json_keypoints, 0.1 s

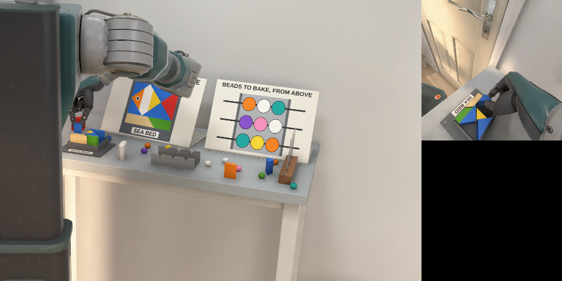R 567 -23 69, -34 5 -94, 6 100 3, 0, tips 16 36 125, 18 54 127, 6 45 63, -10 43 56, -22 42 51. Base. Camera -1081 -190 606, 94 -12 -33, -11 -99 6
{"arm": {"points": [608.2, -29.0, 181.6, 566.7, -33.3, 68.6, 567.9, -13.3, 69.2], "thumb": [16.2, 36.2, 124.8], "index": [17.7, 54.5, 126.6], "middle": [6.3, 45.1, 63.1], "ring": [-10.1, 42.8, 55.6], "little": [-22.0, 42.0, 50.7]}, "base": [0.0, 0.0, 0.000]}

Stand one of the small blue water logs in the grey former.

{"arm": {"points": [608.2, -29.2, 176.9, 566.2, -32.4, 64.1, 567.6, -12.5, 64.8], "thumb": [18.8, 49.5, 120.6], "index": [19.0, 39.7, 121.4], "middle": [6.3, 44.6, 63.4], "ring": [-10.6, 42.4, 56.0], "little": [-21.3, 41.2, 51.4]}}
